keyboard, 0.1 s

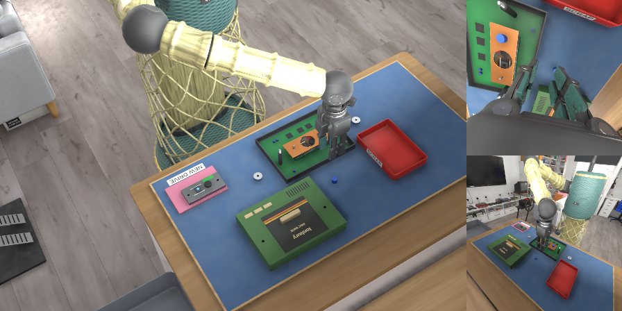R 153 1307 1030, 0 100 0, 48 0 -87, 32. Camera 1429, -7 79 61, 100 9 0

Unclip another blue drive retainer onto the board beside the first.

> a4 w22
